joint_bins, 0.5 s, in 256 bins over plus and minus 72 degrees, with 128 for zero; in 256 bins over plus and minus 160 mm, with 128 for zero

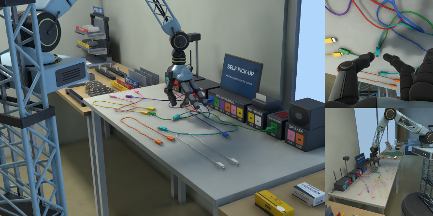R joints -1 53 -26 107 40 32 44, 635 -207 79, -6 1 -100, -11 -99 0, 23, tips 0 -24 176, 30 125 157, 0 22 178, -30 123 159. Torso joints 635. Base. Camera -932 -1194 705, 78 53 -33, 55 -83 -4

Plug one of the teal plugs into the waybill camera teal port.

128 128 128 128 128 128 128 39 128 128 128 128 128 128 128 128 128 128 128 128 128 128 128 128
